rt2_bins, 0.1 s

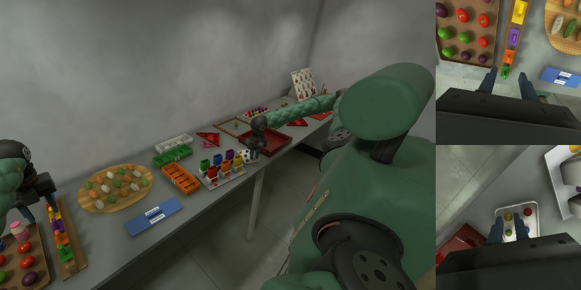R 450 -468 829, 0 0 -100, 73 69 0, 23. L 870 351 1003, 0 0 -100, -37 -93 0, 46. Base. Camera 227 491 1515, 36 -76 -54, -90 -44 2

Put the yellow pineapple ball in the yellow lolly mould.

0 129 128 127 128 128 128 201 128 128 128 128 128 128 148 128 128 128
